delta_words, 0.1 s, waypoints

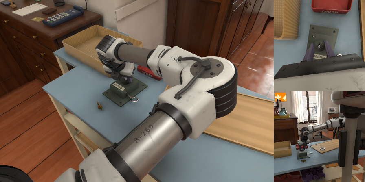R -74 512 605, 14 91 39, 93 1 -36, 34. Base. Camera 576, -3 70 72, 100 5 0

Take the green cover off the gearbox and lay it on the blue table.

R up 40 tipaway 0 close 34 B501500500
